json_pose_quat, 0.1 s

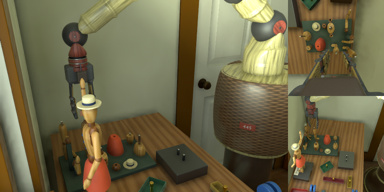R 580 -520 210, 0 0 -100, 86 -52 0, 46. Base. Camera 1137 104 577, -79 -50 -36, -54 84 -1
{"arm": {"position": [0.580, -0.520, 0.210], "rotation": [0.000, -0.871, -0.491, -0.002], "gripper": 0.046}, "base": [0.000, 0.000, 0.000]}

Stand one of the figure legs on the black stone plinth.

{"arm": {"position": [0.581, -0.520, 0.210]}}
